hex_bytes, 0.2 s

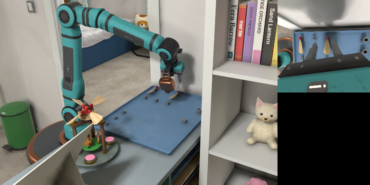R 155 601 1447, 18 87 45, 92 1 -39, 45. Camera 1494, -2 42 91, 100 6 0

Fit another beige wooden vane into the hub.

82C83194977F7FC8EF97F
